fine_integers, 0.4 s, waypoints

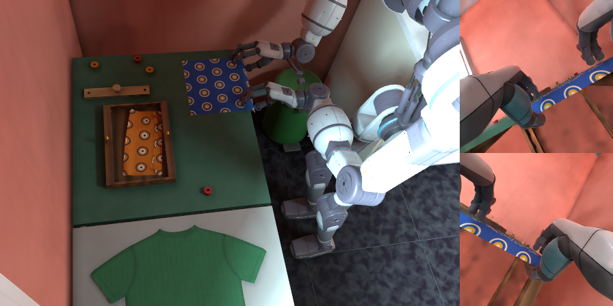R 356 -438 -1, 82 1 -57, 57 -1 82, 45, tips 22 22 153, 30 88 155, 6 88 154. L 356 -251 -1, 82 0 -57, -57 0 -82, 45, tips 21 -22 153, 30 -88 155, 6 -88 155. Base. Camera 724 698 1349, -17 -48 -86, -98 16 11
35595,-43793,-84,16496,16414,8641,4547,2164,2230,15309,2970,8838,15461,582,8796,15432,35557,-25061,-88,-16437,16423,-8528,4532,2122,-2245,15337,3006,-8804,15458,593,-8830,15464,0,0,0

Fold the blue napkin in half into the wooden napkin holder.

35105,-43779,386,16494,16423,8632,3233,2173,2850,15312,2968,8045,15454,589,8039,15428,35077,-25110,363,-16443,16429,-8526,3023,2131,-3042,15340,2995,-7995,15461,595,-8006,15460,3,5,0
